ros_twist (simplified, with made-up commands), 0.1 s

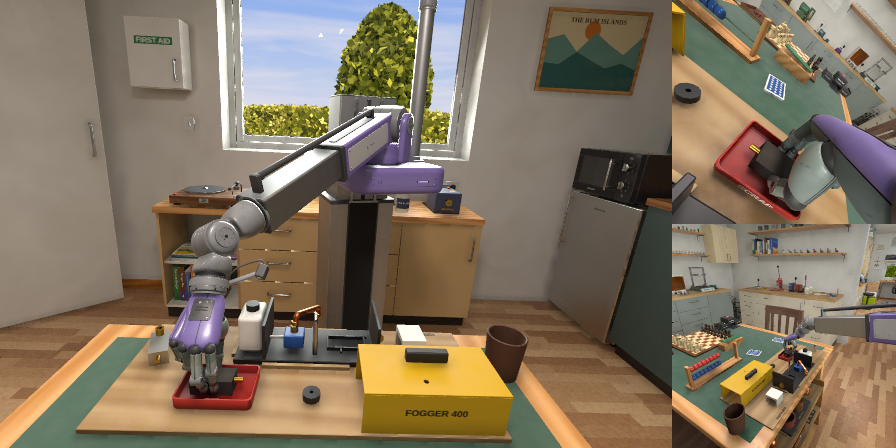R 644 -545 340, 0 2 -100, 96 -28 -1, 28, tips 15 25 122, 23 68 123, 7 68 123, -8 29 64, -17 31 57. Base. Camera 1175 -510 758, -92 29 -28, 29 96 5

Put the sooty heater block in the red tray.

twist: {linear: {x: 0.000, y: 0.000, z: 0.000}, angular: {x: 0.00, y: 0.00, z: 0.00}}
gripper: {position: 0.015}
thumb: {thumb_x: -0.008, thumb_y: -0.111, thumb_z: 0.030}
index: {index_x: -0.001, index_y: 0.061, index_z: 0.010}
middle: {middle_x: -0.001, middle_y: 0.061, middle_z: 0.020}
ring: {ring_x: 0.002, ring_y: -0.002, ring_z: 0.020}
little: {little_x: 0.000, little_y: 0.000, little_z: 0.000}
cmd_vel: {linear: {x: 0.000, y: 0.000}, angular: {z: 0.00}}
